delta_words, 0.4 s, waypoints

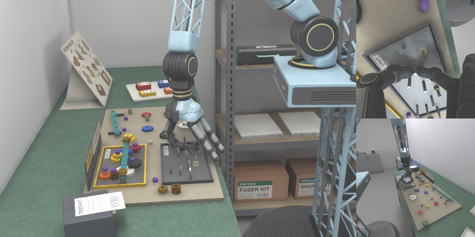R 5 611 1253, 3 100 -2, 91 -4 -41, 7, tips 0 -17 158, 30 111 168, 0 13 160, -30 111 168. Base. Camera 639, -1 37 93, 100 3 0

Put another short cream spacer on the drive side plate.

R up 1 close 3t500501500i500502499m500499500r500502499 B500500500
